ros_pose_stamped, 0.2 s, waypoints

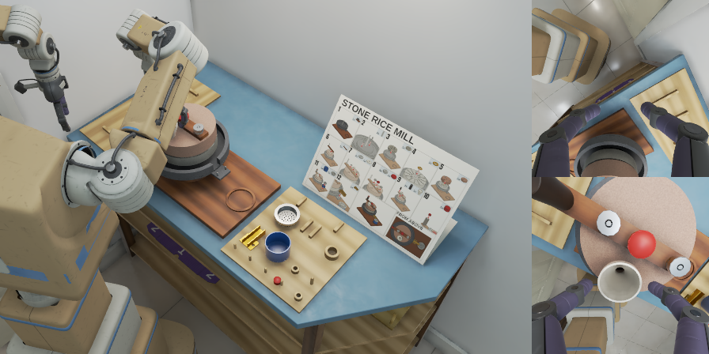R 462 -173 243, 0 0 -100, -5 -100 0, 69, tips 0 -43 146, 0 43 147. L 405 90 254, 0 0 -100, 88 48 0, 50, tips 0 34 146, 0 -33 147. Base. Camera -493 -644 1229, 63 13 -77, 20 -98 0
right_pose: {position: {x: 0.4624, y: -0.1731, z: 0.2426}, orientation: {x: 1.000, y: -0.027, z: 0.002, w: 0.002}}
right_gripper: {position: 0.0693}
right_thumb: {thumb_x: 0.0000, thumb_y: -0.0429, thumb_z: 0.1457}
right_index: {index_x: 0.0000, index_y: 0.0430, index_z: 0.1467}
left_pose: {position: {x: 0.4050, y: 0.0895, z: 0.2538}, orientation: {x: -0.509, y: -0.861, z: 0.003, w: 0.000}}
left_gripper: {position: 0.0504}
left_thumb: {thumb_x: 0.0000, thumb_y: 0.0339, thumb_z: 0.1462}
left_index: {index_x: 0.0000, index_y: -0.0332, index_z: 0.1470}
base: {forward: 0.0000, left: 0.0000, turn_left: 0.000}

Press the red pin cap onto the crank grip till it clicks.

right_pose: {position: {x: 0.4431, y: -0.1897, z: 0.2634}, orientation: {x: 0.997, y: -0.074, z: -0.002, w: -0.010}}
right_gripper: {position: 0.0462}
right_thumb: {thumb_x: 0.0000, thumb_y: -0.0309, thumb_z: 0.1458}
right_index: {index_x: 0.0000, index_y: 0.0310, index_z: 0.1468}
left_pose: {position: {x: 0.4049, y: 0.0904, z: 0.2538}, orientation: {x: -0.509, y: -0.861, z: 0.003, w: 0.000}}
left_gripper: {position: 0.0505}
left_thumb: {thumb_x: 0.0000, thumb_y: 0.0340, thumb_z: 0.1462}
left_index: {index_x: 0.0000, index_y: -0.0330, index_z: 0.1470}
